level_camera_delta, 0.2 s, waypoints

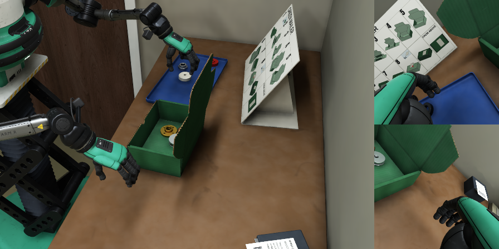R -183 757 714, -1 100 1, 100 1 2, 56, tips 15 12 125, 21 82 125, 4 82 125, -12 83 121, -27 85 110. L -21 764 1242, 2 100 -1, -97 2 23, 60, tips 15 -9 124, 24 -84 125, 6 -84 125, -10 -40 66, -21 -39 60. Base. Camera 1656, 0 64 77, 100 0 0

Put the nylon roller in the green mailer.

R500500500500500500499t500501500i500500500m500500500r500499500l500500500 L513515606501498504501t500500500i500500500m500500500r500500500l501500500 B500500500
